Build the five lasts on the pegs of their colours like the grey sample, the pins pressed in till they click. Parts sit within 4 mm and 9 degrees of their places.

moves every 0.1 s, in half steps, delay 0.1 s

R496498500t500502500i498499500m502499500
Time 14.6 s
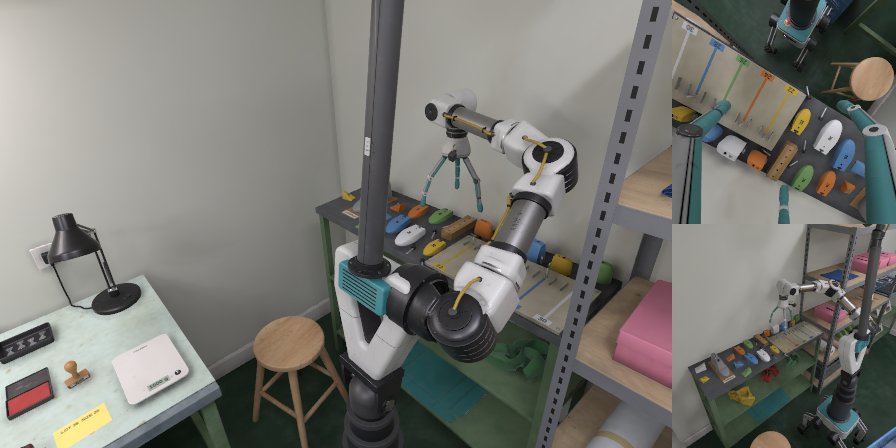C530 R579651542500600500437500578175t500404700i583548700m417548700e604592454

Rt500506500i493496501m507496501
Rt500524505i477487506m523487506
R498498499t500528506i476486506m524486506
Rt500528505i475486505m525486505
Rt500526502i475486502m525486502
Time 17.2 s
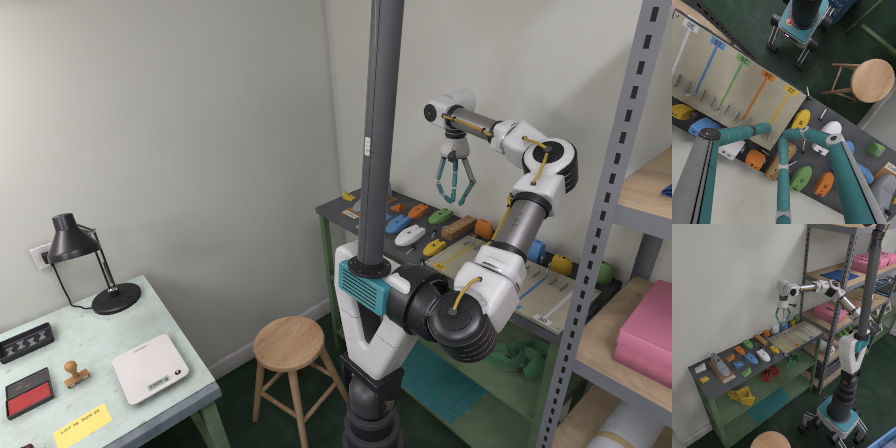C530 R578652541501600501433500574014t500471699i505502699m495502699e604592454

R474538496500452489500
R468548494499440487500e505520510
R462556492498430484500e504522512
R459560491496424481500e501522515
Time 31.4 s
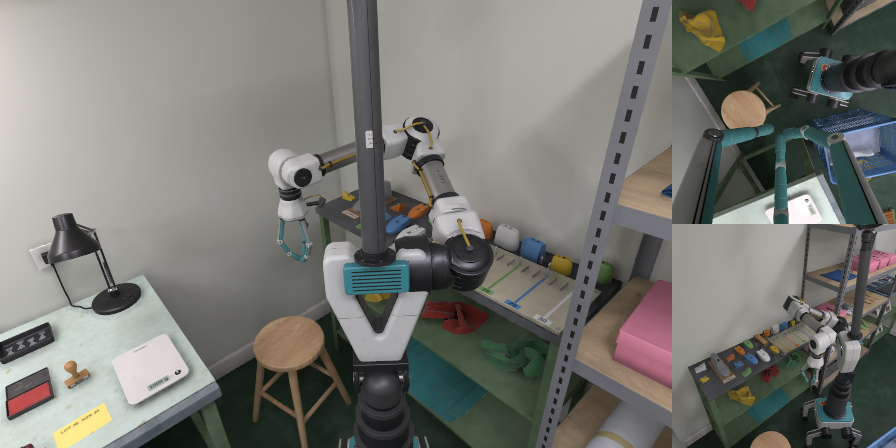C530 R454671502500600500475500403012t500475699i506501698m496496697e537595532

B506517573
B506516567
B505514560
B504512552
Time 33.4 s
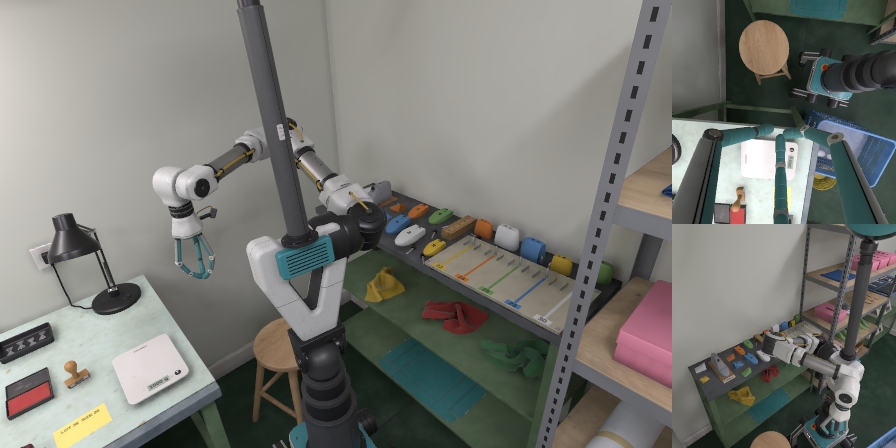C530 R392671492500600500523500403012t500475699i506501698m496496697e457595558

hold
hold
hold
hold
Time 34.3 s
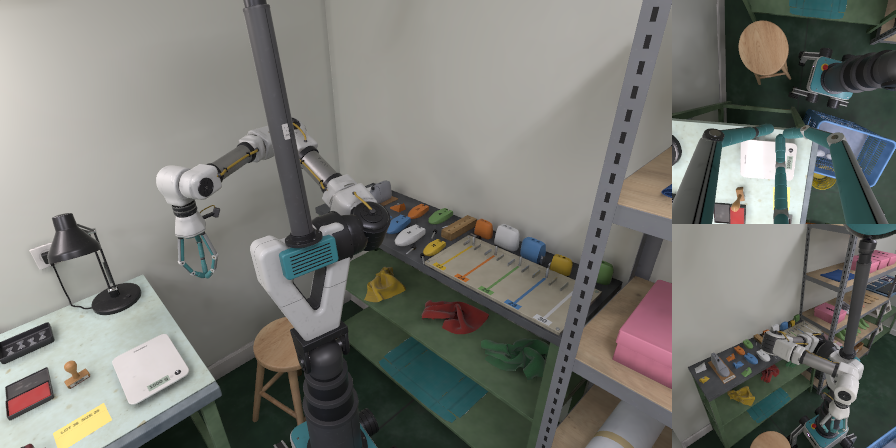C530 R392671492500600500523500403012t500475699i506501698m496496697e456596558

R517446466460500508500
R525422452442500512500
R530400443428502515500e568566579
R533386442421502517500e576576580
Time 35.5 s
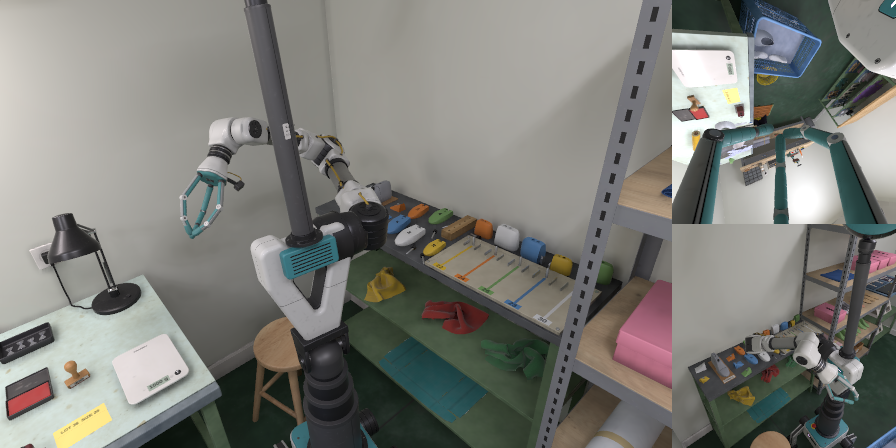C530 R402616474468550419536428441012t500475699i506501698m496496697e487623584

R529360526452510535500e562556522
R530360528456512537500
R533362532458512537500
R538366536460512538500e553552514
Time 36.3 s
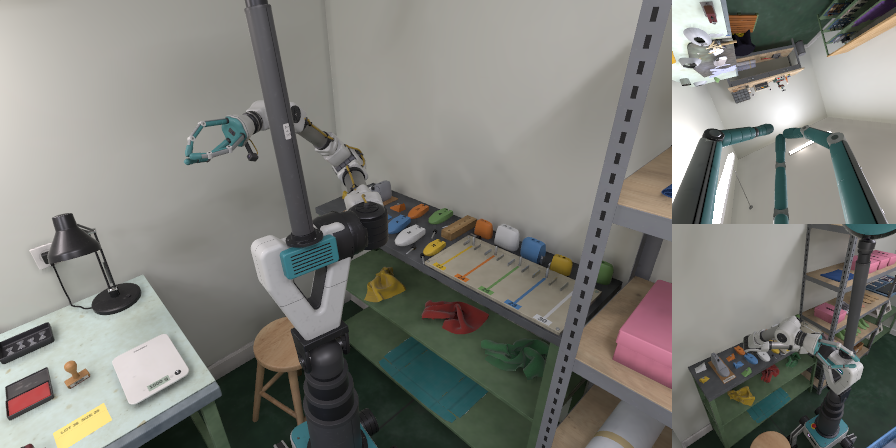C530 R412573485449498414559427466012t500475699i506501698m496496697e504635588

R560376544469514542500
R565380542471512542500e546524503
R574384541473512543500e551518500
R583388540475512544500e549520500
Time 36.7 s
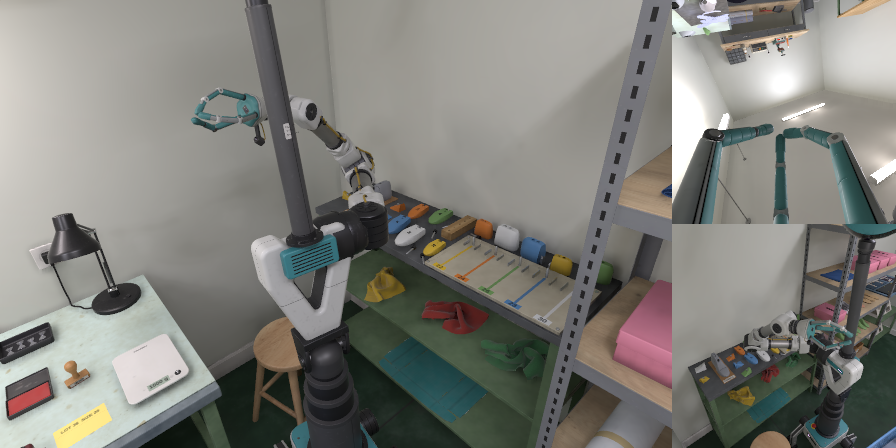C530 R423550494446470421574438473012t500475699i506501698m496496697e511637589

R588392540477512543500
R593394537477512543500
R593396536477512543500
R597400533478512545500
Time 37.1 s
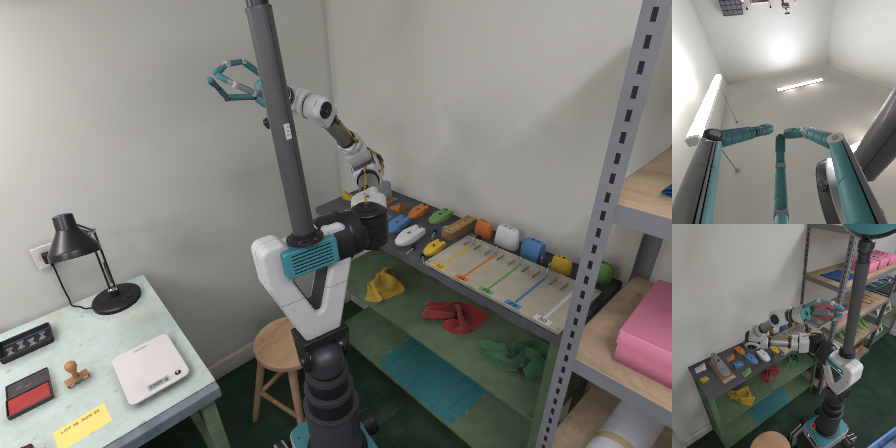C530 R435534500450451429583451475012t500475699i506501698m496496697e519638588

R605406527480510546500
R613414524482510547500
R619420520485508546500
R625426515487508546500e547504490
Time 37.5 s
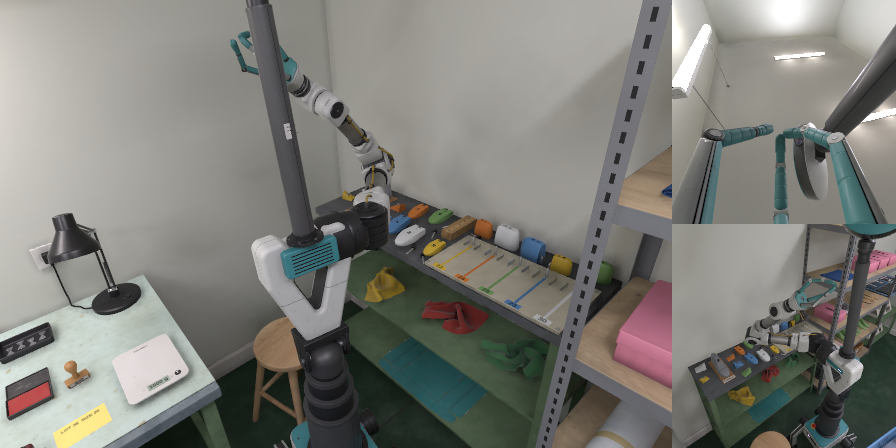C530 R455517507461431439592472473012t500475699i506501698m496496697e529636587

R626428512487508546500e542502490
R626432512487508546500e540500490
R629436509487508546500e536500490
R632444503489506547500e529502492
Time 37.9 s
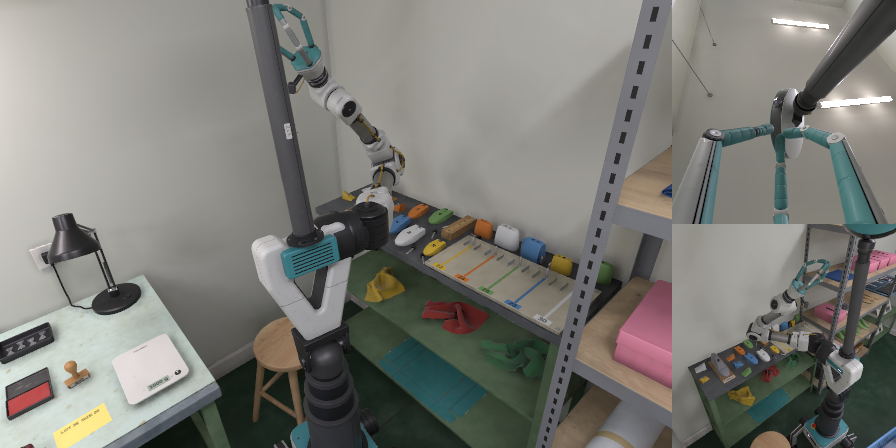C530 R474506510475421444595490470012t500475699i506501698m496496697e536635585

R636456498489506547500e522508493
R638466493491504546500e519512494
R641474489493504547500
R642476488493502547500
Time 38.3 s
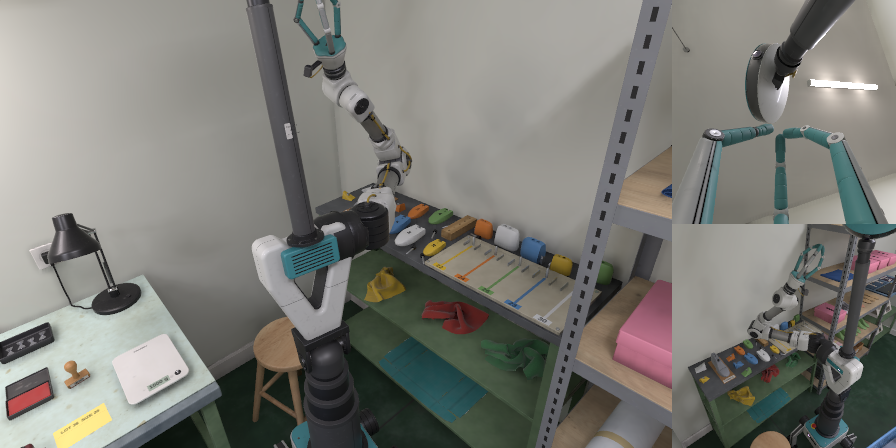C530 R496499511493414450594512467012t500475699i506501698m496496697e540635584

R644478486493502547500
R643482484493502547500
R643492479495502547500e501500498
R642502477497500548500
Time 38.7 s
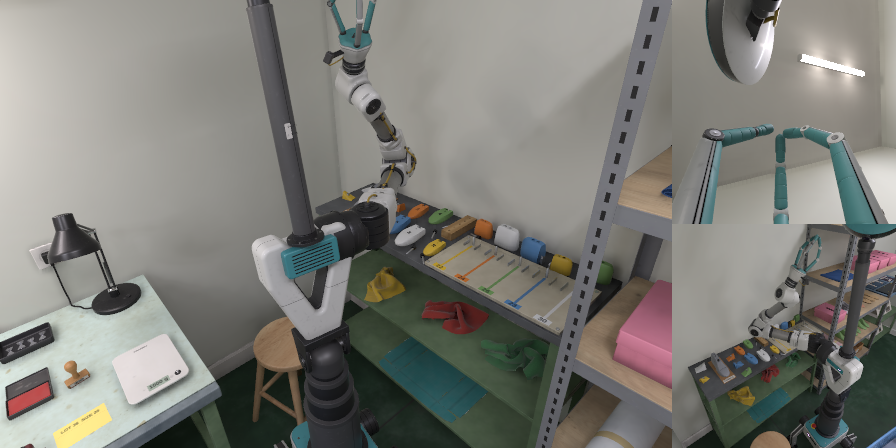C530 R520496510514413453588533465012t500475699i506501698m496496697e543634583

R638514474499498549500
R639522472499498547500
R640528470499498547500
R641530468501498548500
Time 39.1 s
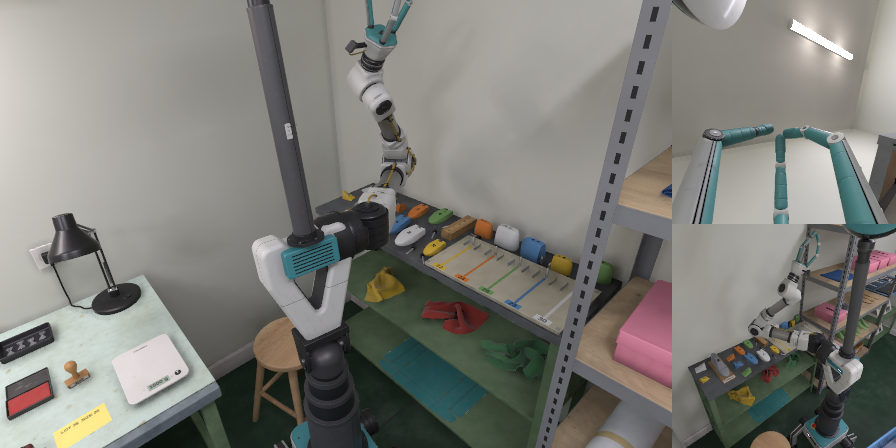C530 R544499507535419454577553464012t500475699i506501698m496496697e542633583

R637534467501496548500
R634538468501496548500e479486505
R630550468503494548500
R625560469504494546500
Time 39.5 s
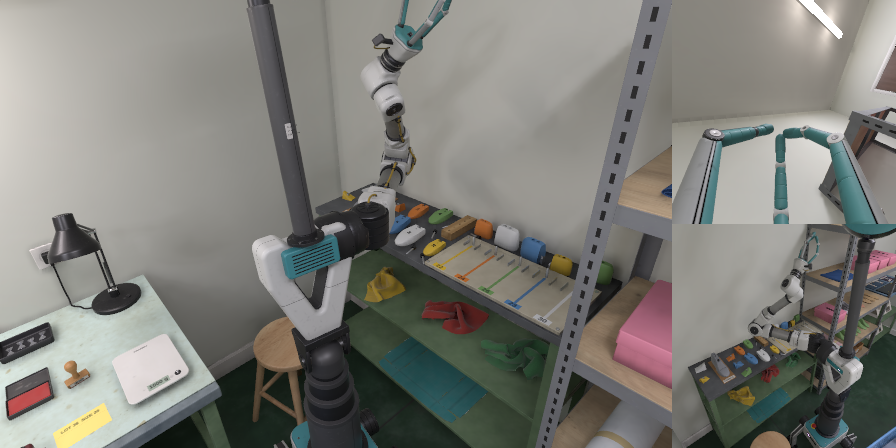C530 R570506502558432455559573466012t500475699i506501698m496496697e540631583

R619568468506492547500
R618574466506492547500
R618578466507492548500
R615580467507492548500
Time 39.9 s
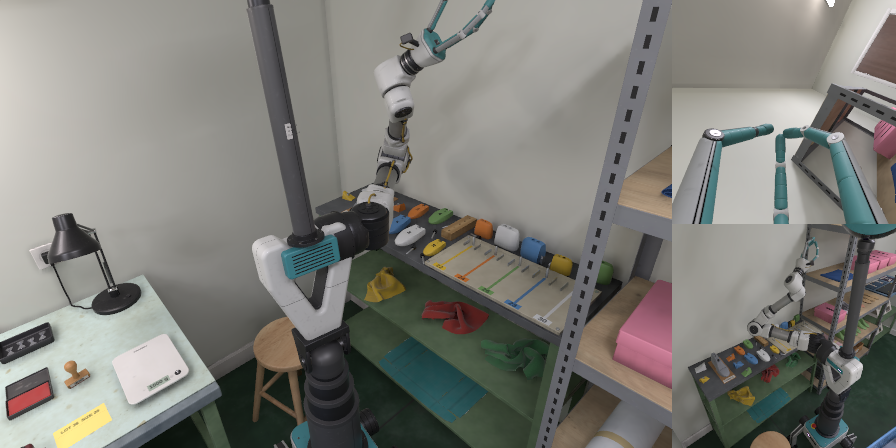C530 R587517499572447455543585469012t500475699i506501698m496496697e537628584

R611586467507492548500
R606590470508492546500
R598600473510490547500
R590606477512488547500
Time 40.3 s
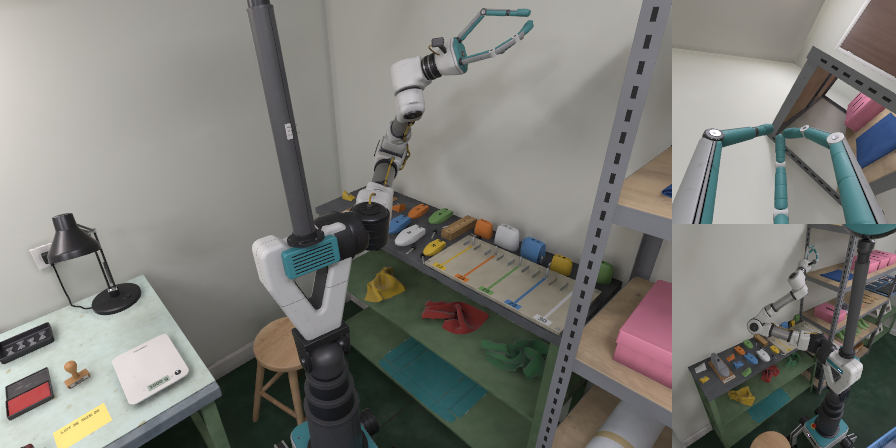C530 R606532494585469457522594474012t500475699i506501698m496496697e535623584

R585612479514488548500
R581614479514488548500
R580618481514488548500
R577620484513488550500
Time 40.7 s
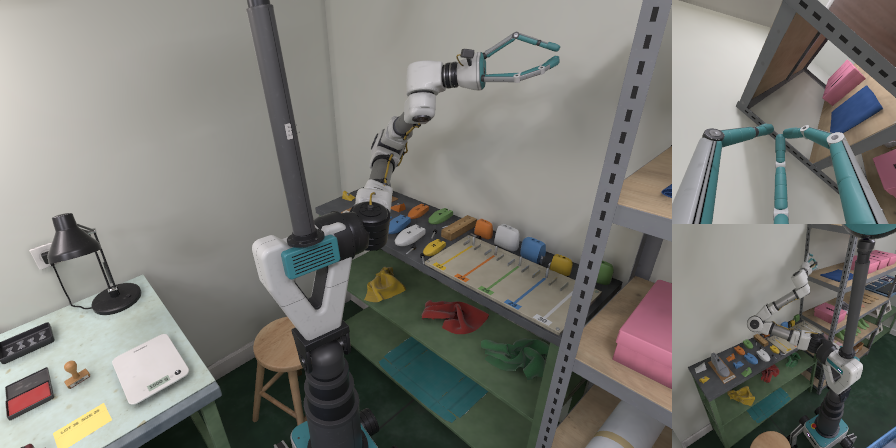C530 R622554492592497462495598482012t500475699i506501698m496496697e533617583

R566624489515486551500
R559628492516486549500
R550632498518486549500
R545634500518486549500
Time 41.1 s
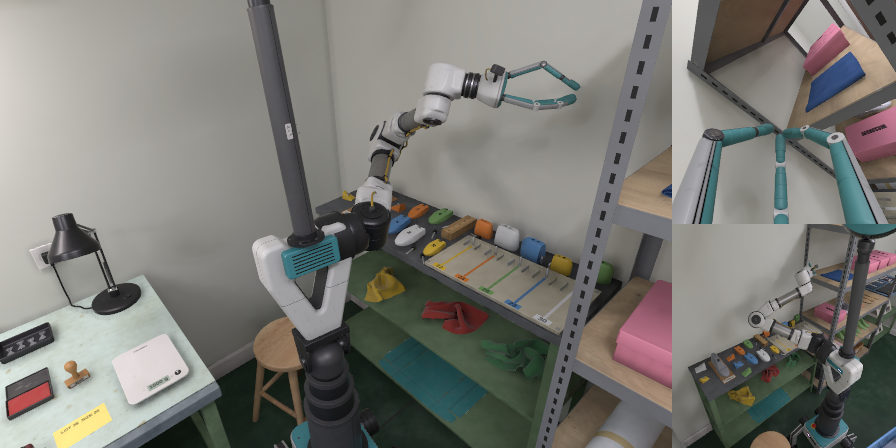C530 R631573491592521468474596487012t500475699i506501698m496496697e533610581

R539636504519484550500
R534630506518484548500
R521594506514488535500
R512554502
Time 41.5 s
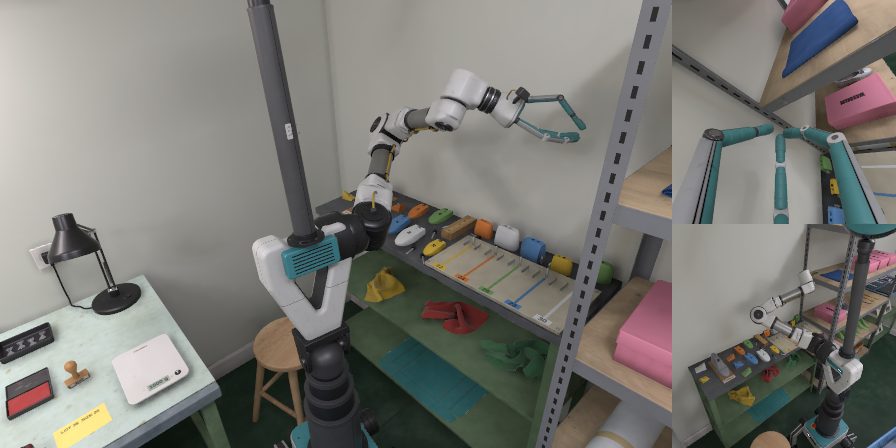C530 R637596493586547479451587493012t500475699i506501698m496496697e534603578

hold
hold
hold
hold
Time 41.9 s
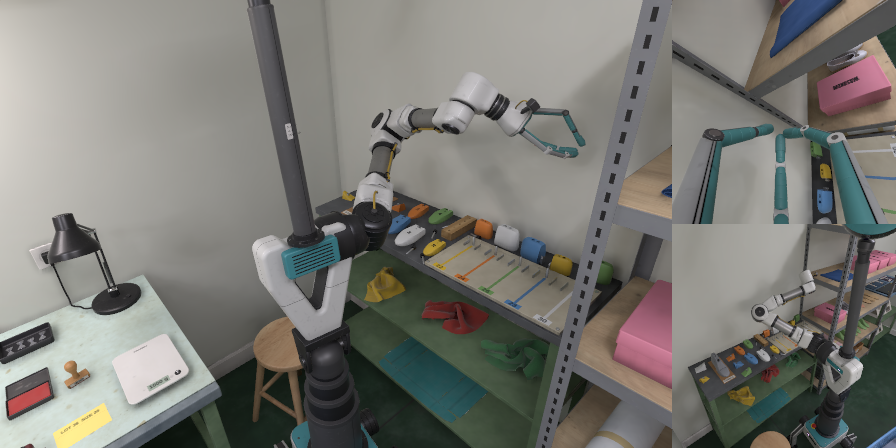C530 R638601494583553481446584494012t500475699i506501698m496496697e534602577

hold
hold
hold
R498496495
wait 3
R503540503506494517500
R506584513513490533500
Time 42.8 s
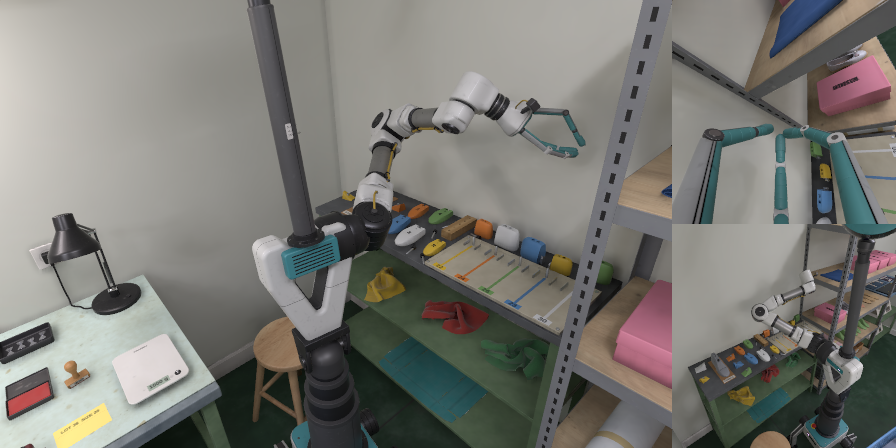C530 R638602494582554482445583494012t500475699i506501698m496496697e534602577

R507620520518486548500
R505634527521484553500
R500636534520480555500e536472473
R494636538520480555500
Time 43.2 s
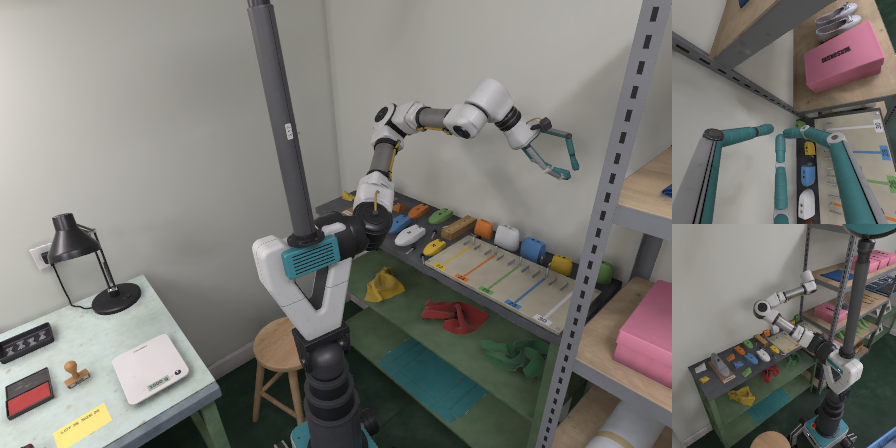C530 R638623499567574494425566496012t500475699i506501698m496496697e537596573

R488634543519478557500
R484634547519476557500
R480632552517472558500
R482630557513468556500
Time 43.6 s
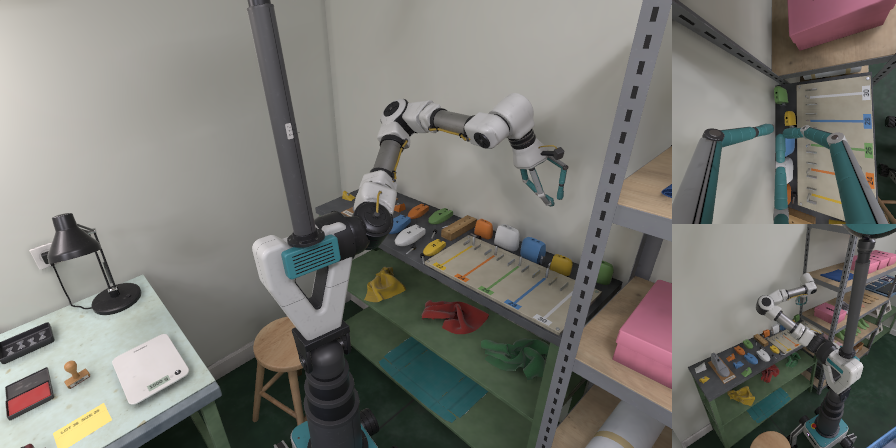C530 R633648509537592511408538489012t500475699i506501698m496496697e544592569

R491628563505462553500
R504622568497454548500
R528612573487448534500
R547600574483446517500
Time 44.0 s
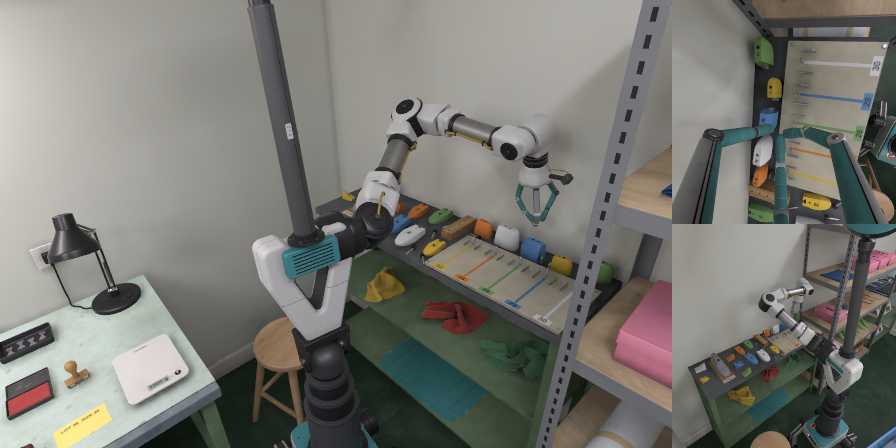C530 R633668520510599514407514466012t500475699i506501698m496496697e551593565

R557590564481454504500
R552582548484464496500
R538570529489476494500
R521556512
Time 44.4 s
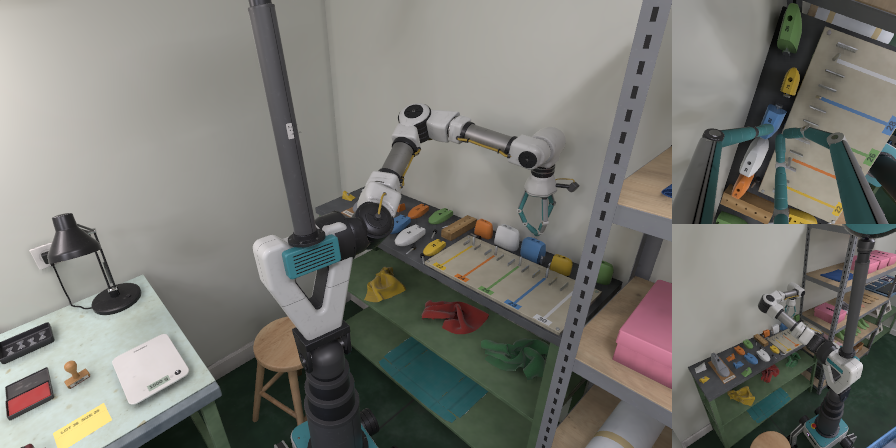C530 R640679527508599507415511448012t500475699i506501698m496496697e554597567

R507534503
hold
hold
hold
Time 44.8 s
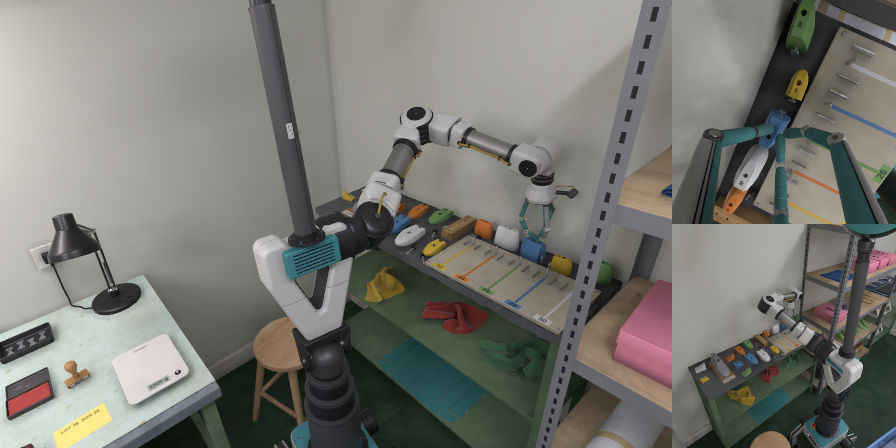C530 R641684528509599507416512446012t500475699i506501698m496496697e554598567

R499498497
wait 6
Rt500481501i513510502m488513502
hold
R501498498t500482500i511508501m487512502
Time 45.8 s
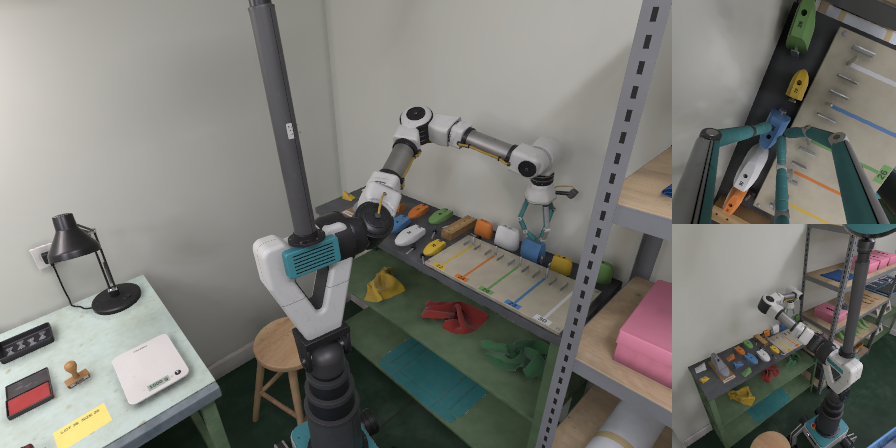C530 R641684528509599507416512446035t500460700i515508700m488506699e554598567

Rt500491499
Rm496503500
R499498497
Rt500499500
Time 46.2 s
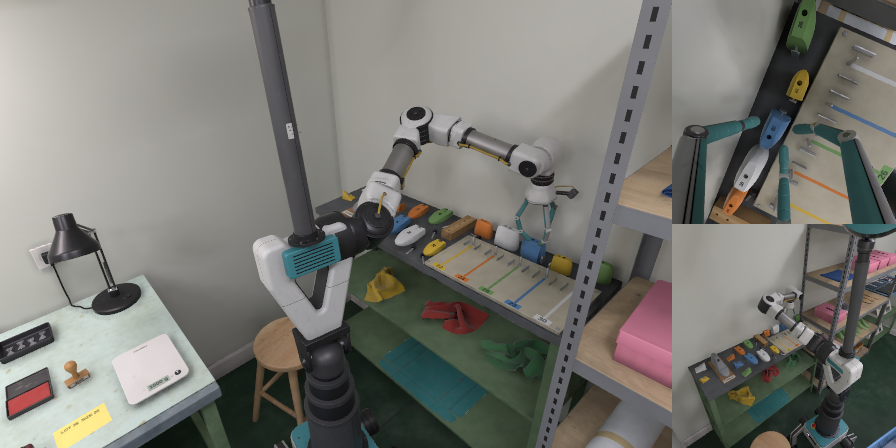C530 R642684528509599507416512446050t500451700i519511700m481511699e554598567

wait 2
R497498503
R493498508501498498500
R491504514499496497500
R489516517
R491536514
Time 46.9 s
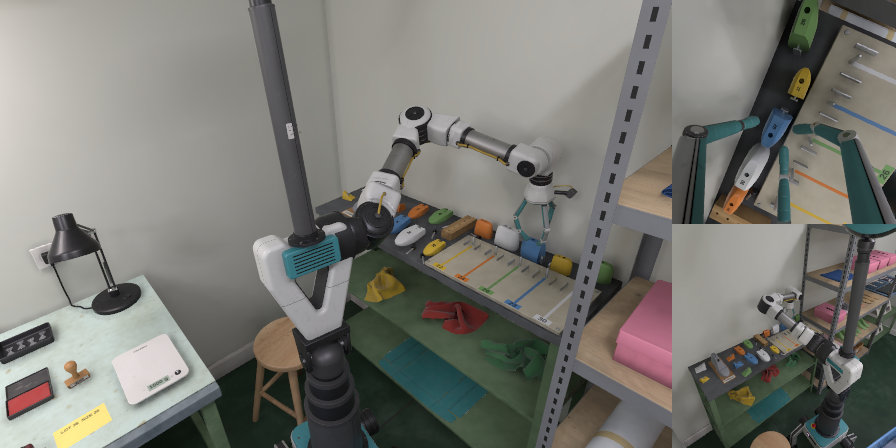C530 R641685530510599507417512445050t500451700i519511700m481511699e552598568

R495556509500498500500
R497566503
R498566499
R498552499
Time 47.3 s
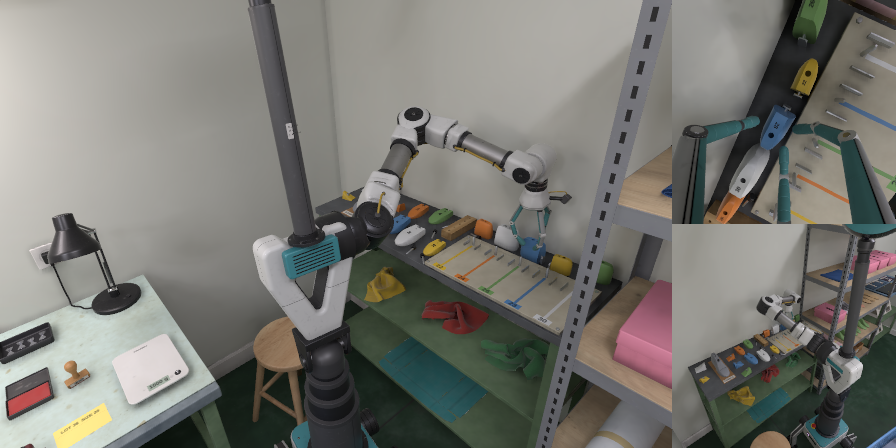C530 R640693531510599506418512444050t500451700i519511700m481511699e553600569

R497534497
hold
R499506497
hold
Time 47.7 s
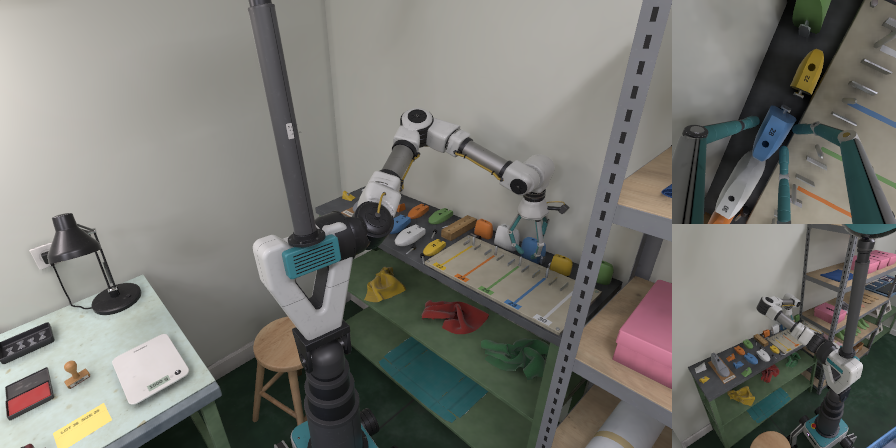C530 R640699531510599507418512444050t500451700i519511700m481511699e554601569

hold
hold
Rt500509500i492496500m508495500
hold
hold
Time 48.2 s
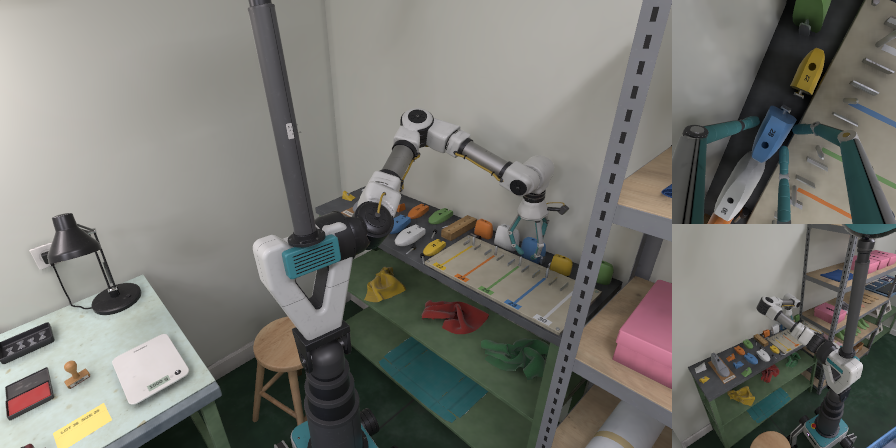C530 R640699531510599507418512444039t500456700i514509700m486508700e554601569

Rt500506499i495496499m504498499
Rt500509499i494494499m506497499
Rt500512499i492492498m507495499
Rt500514499i491490497m508493498
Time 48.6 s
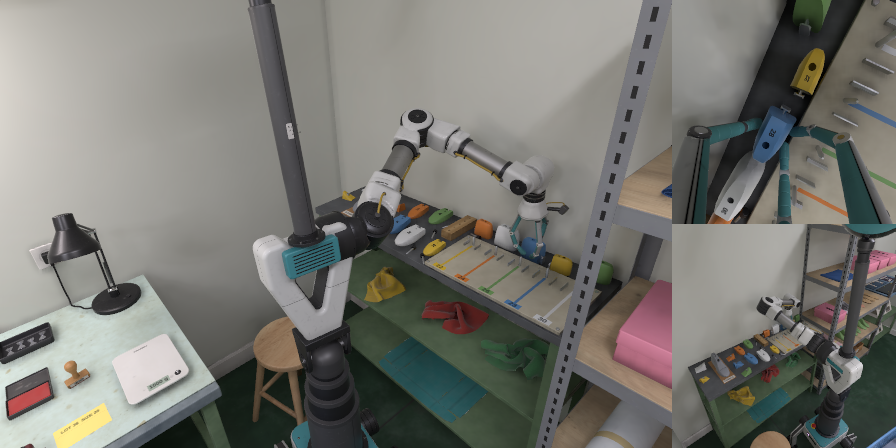C530 R640699532510599506418512444035t500457700i512508701m488508700e554601569

Rt500516498i491489495m509492497
Rt500518497i491488494m508491495
hold
hold
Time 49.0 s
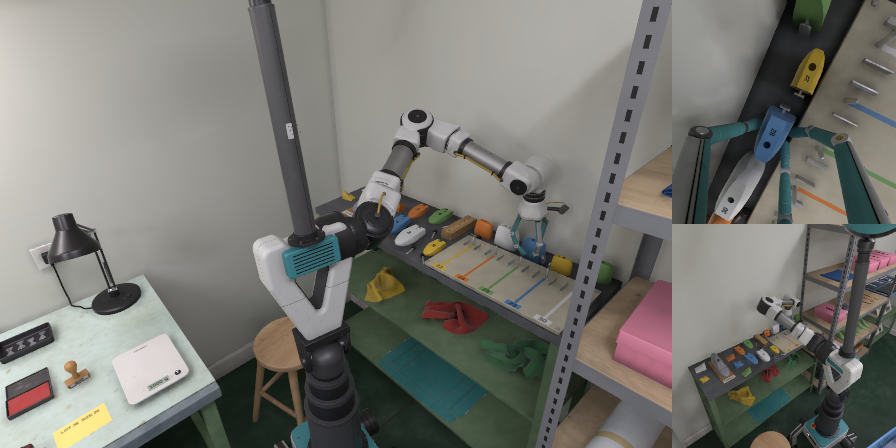C530 R640699532510599506418512444033t500458700i510508699m489508700e554601569

hold
R498484493500506500500
R498468489500516500500
R499438480501532503500
